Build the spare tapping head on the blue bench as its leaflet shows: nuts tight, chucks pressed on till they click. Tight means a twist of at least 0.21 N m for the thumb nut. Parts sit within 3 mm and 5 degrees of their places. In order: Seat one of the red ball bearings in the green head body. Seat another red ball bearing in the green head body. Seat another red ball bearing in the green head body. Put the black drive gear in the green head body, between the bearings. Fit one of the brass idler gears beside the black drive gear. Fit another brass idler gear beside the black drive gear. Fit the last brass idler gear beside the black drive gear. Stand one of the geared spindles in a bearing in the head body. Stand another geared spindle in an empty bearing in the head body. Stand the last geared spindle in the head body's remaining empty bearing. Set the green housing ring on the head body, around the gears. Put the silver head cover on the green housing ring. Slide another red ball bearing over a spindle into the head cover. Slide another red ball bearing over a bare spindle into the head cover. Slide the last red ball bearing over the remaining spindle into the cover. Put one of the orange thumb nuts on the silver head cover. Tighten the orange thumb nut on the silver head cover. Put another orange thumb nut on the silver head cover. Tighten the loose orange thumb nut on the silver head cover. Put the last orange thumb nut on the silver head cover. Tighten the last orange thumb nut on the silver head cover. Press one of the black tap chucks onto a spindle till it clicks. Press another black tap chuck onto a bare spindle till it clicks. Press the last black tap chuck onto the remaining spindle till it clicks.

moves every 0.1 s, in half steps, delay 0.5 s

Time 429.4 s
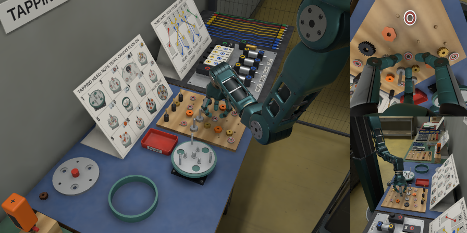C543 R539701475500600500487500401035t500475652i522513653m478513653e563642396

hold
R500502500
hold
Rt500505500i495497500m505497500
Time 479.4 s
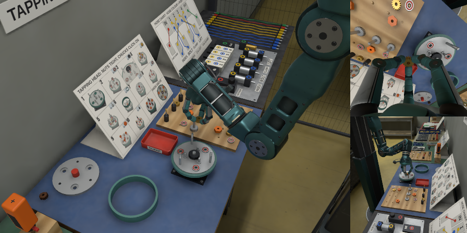C543 R519678441501600501458501409017t500483652i514508652m485509652e559646387

R493570487497526501500
R499560497499528502500
R500534500500518500500
R500512500
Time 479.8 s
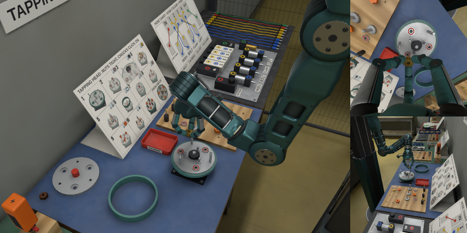C543 R510675422500600501471501404017t500483652i514508652m485509652e559647383

Rt500510495i486492492m513492493
Rt500508496i489493494m510493495
Rm510493495
R500502500m510493494
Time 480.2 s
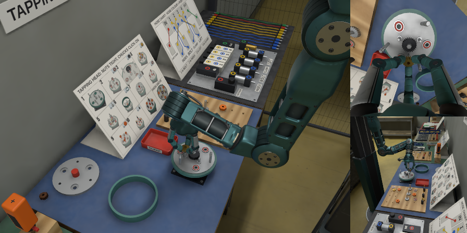C543 R507688418500600500456500410017t500483652i514508652m485509652e560647382

R500506500m511493494
R501508498
R501510498
R500512500
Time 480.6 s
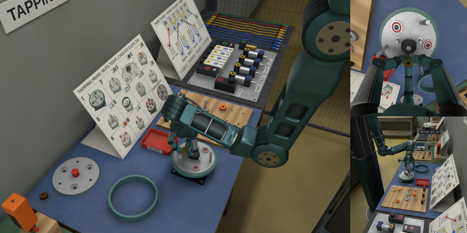C543 R507690418500600500454500411017t500483652i514508652m485509652e560647382

R500512500
R500510500
R500510500
R500510500
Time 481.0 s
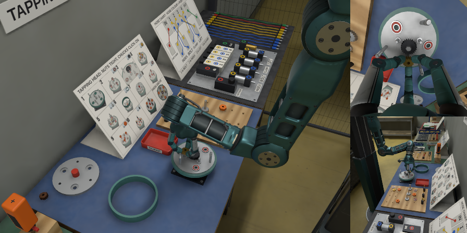C543 R507691418500600500454500411018t500483652i514508652m484509652e560647382

R500510500
R500508500i489493494m510493494
Ri489493494m510493494
Ri489493494m510492494
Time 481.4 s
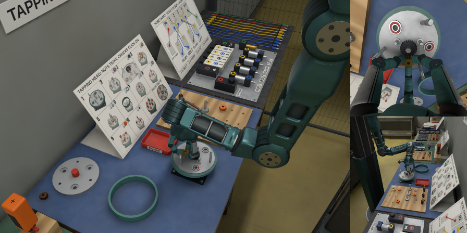C543 R507694418500600500454500411018t500483652i514508652m484509652e561647382

Ri489493494m510492494
Ri489493494m510492495
Rt500507497i491494495m509493496
Rt500503499i496497498m504497498
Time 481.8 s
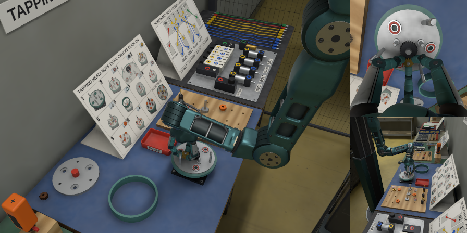C543 R507696418500600500454500411018t500483652i514508652m484509652e561647382

Rt500499500i501500500m500500499
Rt500499500m499501500
Rt500498500i501501500m499501500
Rt500498500i502501500m498501500
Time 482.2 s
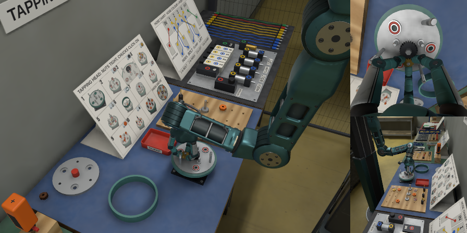C543 R507696418500600500454500411018t500483652i514508652m484509652e561647382

hold
hold
Ri502501500
Rt500499500
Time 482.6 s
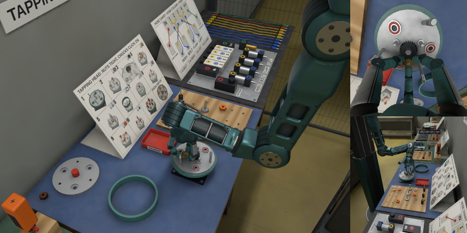C543 R507696418500600500454500411021t500481652i515509653m483510652e561647382

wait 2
R500478500500496500500
R500450500500490500500t500497500i503502499m498501500
R500424500500480500500t500496500m497502500
R503410503500470500500i503502500
R517424514500472500500
R533452527500480500500
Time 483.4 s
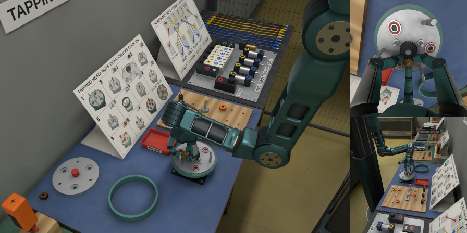C543 R507696418500600500454500411026t500479652i518511653m481511652e561647382

R553488544500486500500
R568516557500490500500
R576530564500490500500
R578532565500490500500
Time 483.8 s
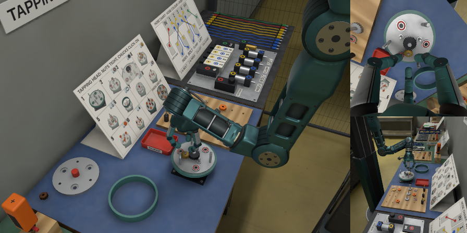C543 R508681418500600500467500406033t500475652i521512652m479512652e560647382

R578534565503490499500
R576534564503490499500
R576534564502492501500
R576536564502492501500
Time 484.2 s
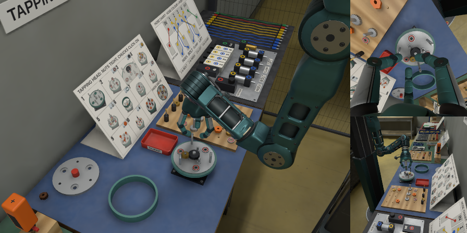C543 R518677427500600500479500402034t500475652i522512652m478513652e566647381

R567544559503490499500
R556554549503490499500
R535560530503490499500
R513556511502490501500
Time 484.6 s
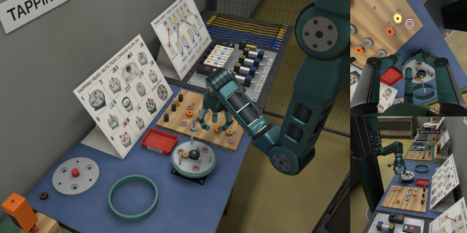C543 R535684441500600499486499401034t500475652i522513652m478513652e572648376

R502534501
R500512500
hold
hold
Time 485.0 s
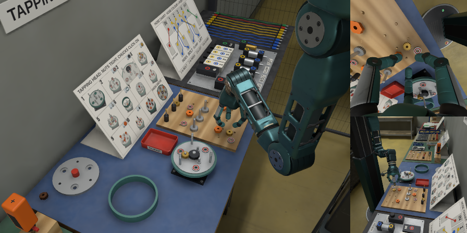C543 R549693453500600499493499400034t500475652i522513652m478513652e571648375

R500508500
R500518500
R500524500
R500526500
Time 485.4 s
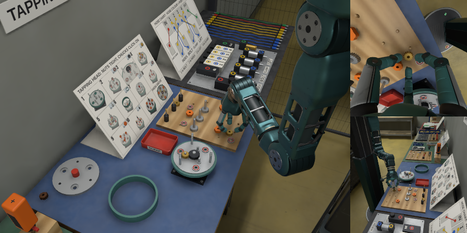C543 R551701455500600500498500400034t500475652i522513652m478513652e571647375

R500520500
R500512500
R500506500
hold
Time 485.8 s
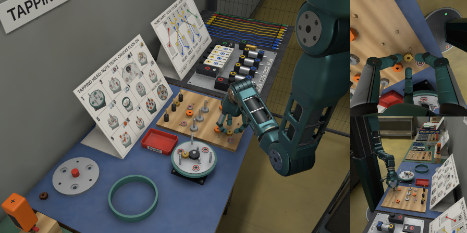C543 R551703455500600500498500400034t500475652i522513652m478513652e572647375

hold
Rt500502500i498499500m502499500
Rt500505500i496498500m504498500
hold
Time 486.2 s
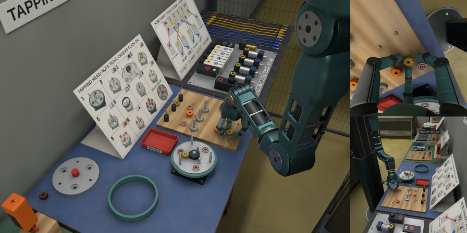C543 R551707455500600500497500400034t500475652i522513652m478513652e572647375

Rt500505500i496497500m504498500
Rt500505500i496498500m504498500
Ri496497500m504498500
Rt500505500i496497500m504498500
Rt500503499i496498498m503498499
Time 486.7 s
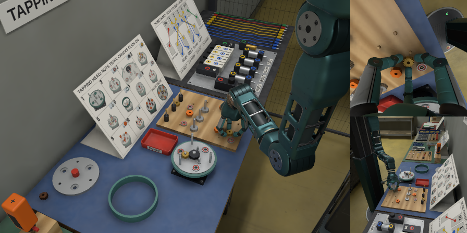C543 R551707455500600500497500400028t500478652i519511652m480511652e572647375

Rt500507496i490494494m509495495
Rt500512494i485491491m515491491
Rt500513494i484491491m516491491
Rt500512494
hold
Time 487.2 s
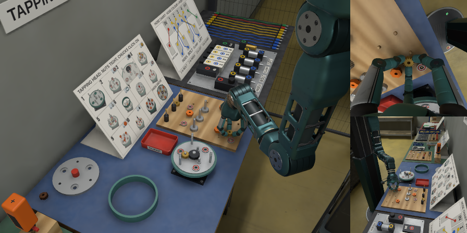C543 R551707455500600500497500400020t500482653i516509653m484509653e572647375

hold
R495476494500504500500
R490452486500508500500
R473440466501510498500
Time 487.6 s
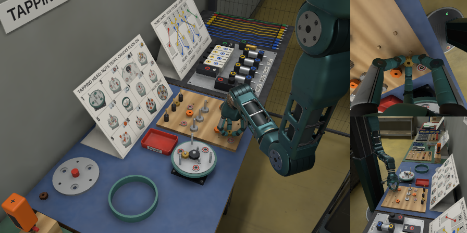C543 R551707455500600500497500400017t500483652i514508652m485509652e572647375

R457440442498510499500
R447444429498510499500
R442450423498510499500
R439454420498508499500
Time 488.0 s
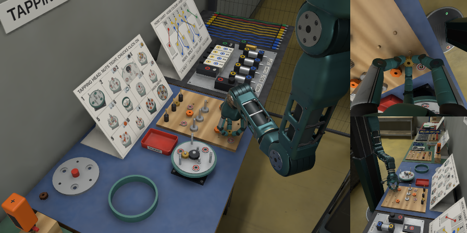C543 R551705455499600500496500400017t500484652i514508652m485509652e572647374

R439456420497508501500
R441456421497510501500
R441456422498510499500
R444462426498510499500
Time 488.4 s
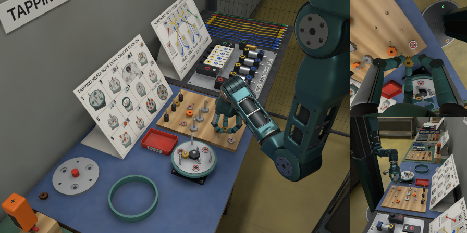C543 R543693444500600501489501401017t500484652i514508652m485509652e575647371

R449478436497510501500
R464514455497516501500
R479550474498524499500
R493562489498530499500
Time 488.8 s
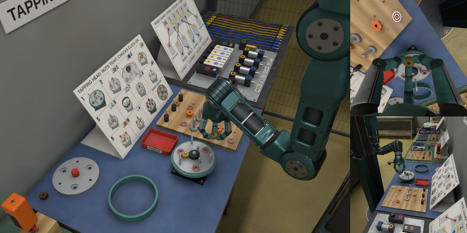C543 R530683427500600501482501402017t500484652i514508652m485509652e578647373

R499554497498532499500
R500532500497522501500
hold
R500500500500500500500
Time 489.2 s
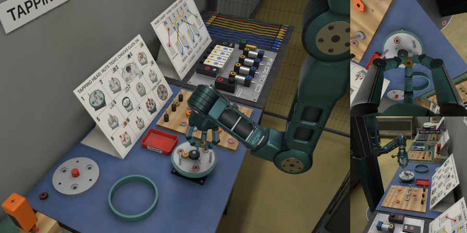C543 R520679413500600501473501404017t500484652i514508652m485509652e573648377

hold
R500500500
R500504500
R500506500
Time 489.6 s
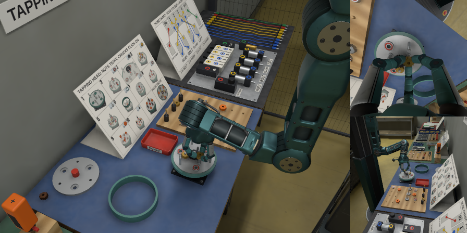C543 R519690412500600500454500411017t500484652i514508652m485509652e572648378

R500508500
R500510500
R500512500
R500512500
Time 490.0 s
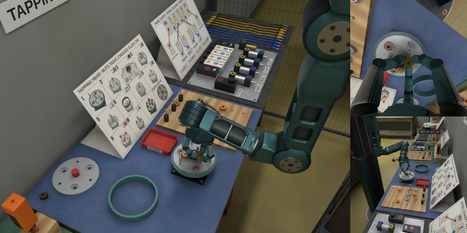C543 R519690412500600500454500411017t500484652i514508652m485509652e572648378

R500510500
R500510500i486492492m515490491
R500510500
R500510500
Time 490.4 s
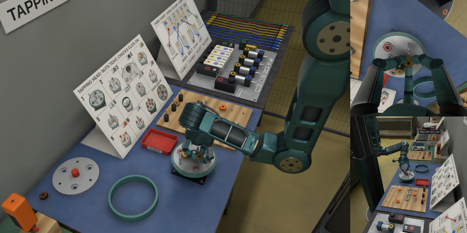C543 R519692412500600500454500411017t500484652i514508652m485509652e573648378

R500506500
R500504500m515490491
Rm515490491
Rm515490491
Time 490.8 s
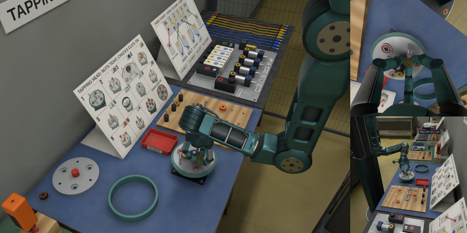C543 R519695412500600500454500411017t500484652i514508652m485509652e573648378

Rm514490491
Rt500510495i488493493m512491493
Rt500504498i495497497m505496497
Rt500499500i501500500m500500501
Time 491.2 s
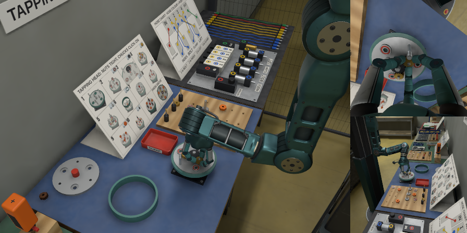C543 R519696412500600500454500411017t500484652i514508652m485509652e573648378

Rt500499500m499500500
Rt500498500i501501500m499501500
Rt500498500i502501500m498501499
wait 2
Rt500499500i501501500
Rt500499500m500500501
Rt500499500
Rt500499500
Rm499500500
R500498500i501500500
R500478500500494500500
R500452500500484500500t500498500i502501500m498501500
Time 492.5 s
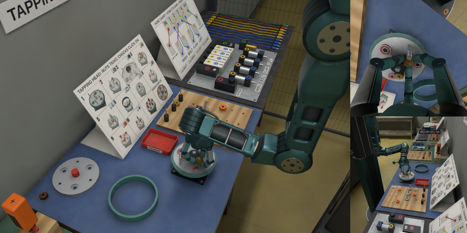C543 R519696412500600500454500411026t500479652i518510652m482511652e573648378

R501426503500474500500t500496500i503502500m497502500
R499410508500466500500
R492426533500470500500
R486458563500480500500
R482486591500486500500
R480506605501488498500
